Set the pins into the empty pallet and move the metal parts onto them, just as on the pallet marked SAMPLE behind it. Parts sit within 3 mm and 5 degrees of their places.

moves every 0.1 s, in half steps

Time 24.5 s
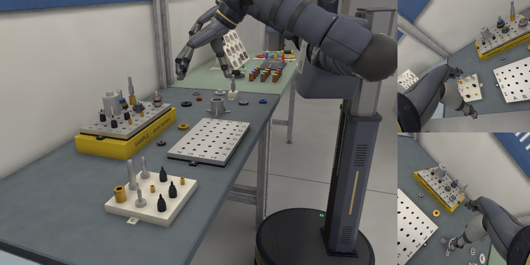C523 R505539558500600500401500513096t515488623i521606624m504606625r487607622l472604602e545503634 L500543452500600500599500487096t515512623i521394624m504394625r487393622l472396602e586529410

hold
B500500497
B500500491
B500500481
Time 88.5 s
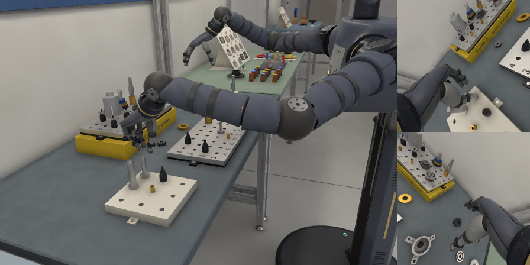C523 R495566600500600500401500512096t515488623i521606624m504606625r487607622l472604602e583552634 L456593450500600501574501433024t515472625i523434625m506434625r490460566l479461560e546559409

L490512483
L497504494
hold
hold
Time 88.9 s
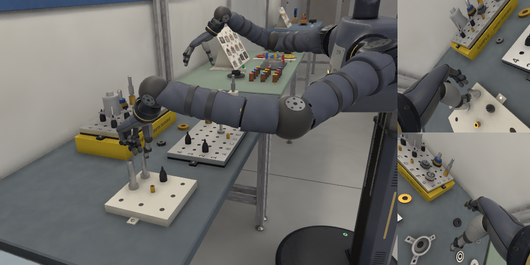C523 R495566600500600500401500512096t515488623i521606624m504606625r487607622l472604602e583552634 L454594447500600501574500433024t515472625i523434625m506434625r490460566l479461560e546559410

L500504500
L499518499
L499534499
L500550500
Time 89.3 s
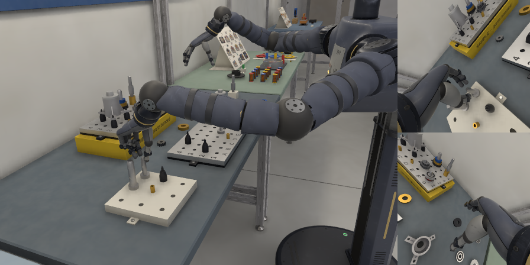C523 R495566600500600500401500512096t515488623i521606624m504606625r487607622l472604602e583552634 L454598447500600500574500433024t515472625i523434625m506434625r490460566l479461560e546561410

L500558500t500497500i500503500m500504500
L500546500t500495499i500502500m500502500
L500528500t500497500i500503500m500503500
Lt500496499i500502499
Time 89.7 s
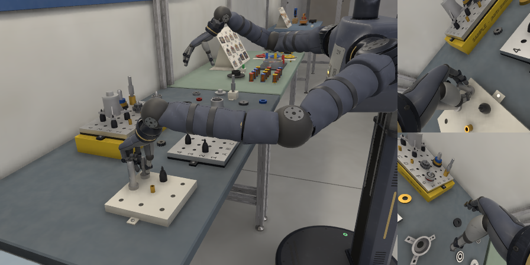C523 R495566600500600500401500512096t515488623i521606624m504606625r487607622l472604602e583552634 L454608447500600501574500433018t515469624i523436625m506436625r490460566l479461560e547565411

Lt500492498i500505499m500504499r500500497l500500498
Lt500497500i500504500m500504500r500499500l501500500
L500500500t500503501m500504501r500500501
Li500498501m500504501l500500501
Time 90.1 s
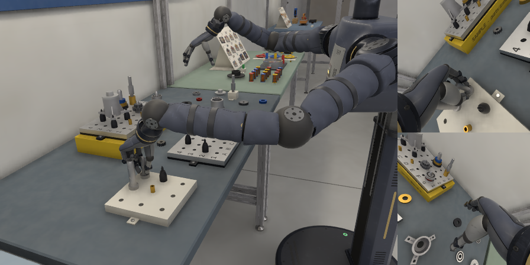C523 R495565600500600500401500512096t515488623i521606624m504606625r487607622l472604602e583552634 L454609447500600500574500433011t515467624i523440625m506441625r490460566l479461559e547565411

Lm500505500
Li500498500m500506499
Lm500506500
Lt500496499i500503499m500501499
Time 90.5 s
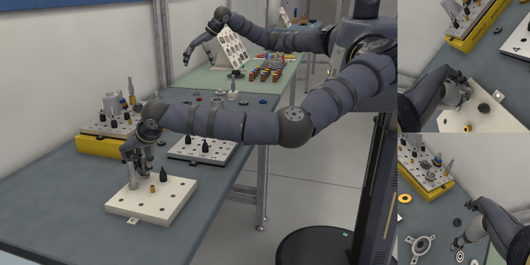C523 R495566600500600500401500512096t515488623i521606624m504606625r487607622l472604602e583552634 L454609447500600501574500433012t515469625i523438626m506447626r490460566l478461560e547565411

Lt501490498i500506499m500502498r500500498l500500498
Lt501486496i499508498m500504497r500500497l501500497
Li499505499m500503498r500500497
Lt501492497r500500497l501499497
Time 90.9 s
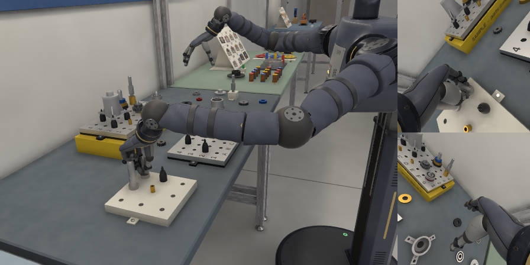C523 R495566600500600500401500512096t515488623i521606624m504606625r487607622l472604602e583552634 L454609446500600500574500433004t515464624i524441625m506449624r490460564l479461558e547565411

Lt501493498i499506498m500501500r500500497
Lr500500497l500500498
Lr500500497l500500498
hold
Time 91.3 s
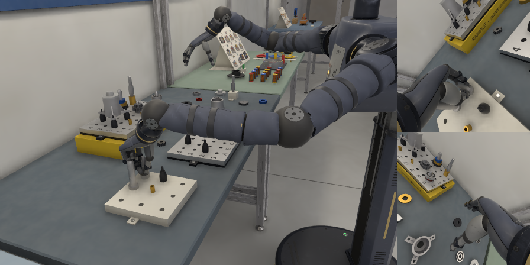C523 R495566600500600500401500512096t515488623i521606624m504606625r487607622l472604602e583552634 L454609447500600501574500433004t515464624i524441625m506449624r490460561l479460555e547565411

L500498500t501492498r500499497l500499498
L500486500
L503474503e500484492
L515464505i499507498m500502500r499499499l500499498
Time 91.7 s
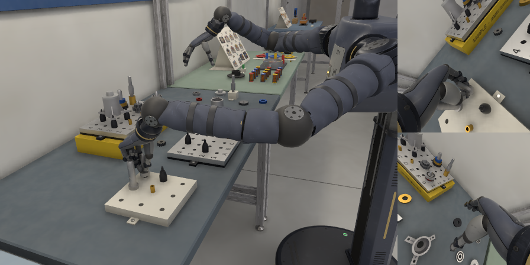C523 R495566600500600500401500512096t515488623i521606624m504606625r487607622l472604602e583552634 L454606447500600500574500433004t515464624i524441625m506449624r490459557l479459552e547564411

L531462510
L560468521t501490497i498508498m500503499
L586480532t501488496i498509497r500499499
L599488540m499503498
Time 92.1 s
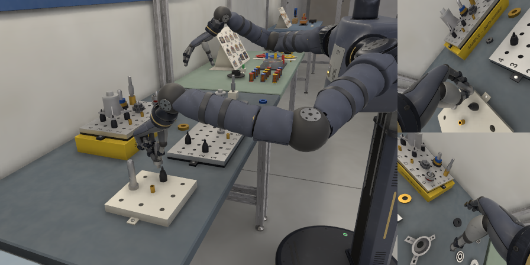C523 R495566600500600500401500512096t515488623i521606624m504606625r487607622l472604602e583552634 L466600452500600500574500433003t515464624i524441626m506450624r490458557l478458551e554563401

L603492545t501487496i498510496m499504498r500498499
L601494549t502487496
L597496553i498511496m500501500
L593496558e522490477
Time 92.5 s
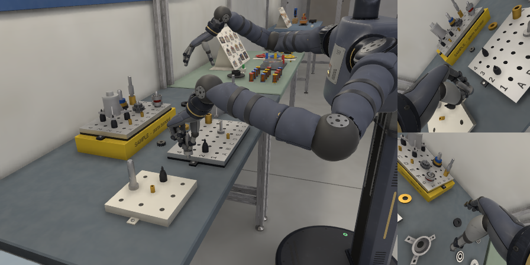C523 R495566600500600500401500512096t515488623i521606624m504606625r487607622l472604602e583552634 L488598462499600500574501433001t514462624i524441626m506452623r490457556l478458551e563564392

L590496564e510496491
L583494571e497506506
L578494577
L570494583
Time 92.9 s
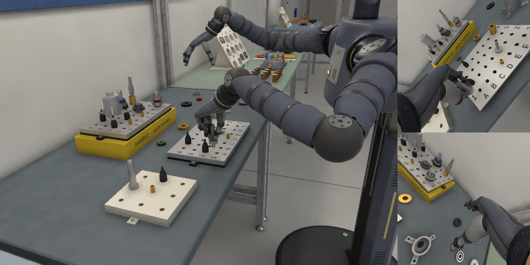C523 R495565600500600500401500512096t515488623i521606624m504606625r487607622l472604602e583552634 L507597478499600500574501433001t514462624i525441626m506452624r490457556l478458551e563564392

L562494589
L556494595
L549494599
L543494601
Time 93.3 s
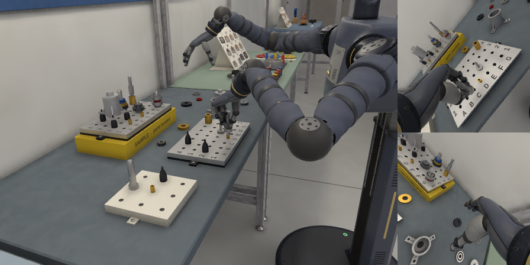C523 R495566600500600500401500512096t515488623i521606624m504606625r487607622l472604602e583552634 L519596498500600501574501433001t514462624i525441626m506452624r490457556l478458551e553570405

L538494604t504488496i497512496e443514598
L533496605e448510604
L529500603e458510608
L526510598e471514602
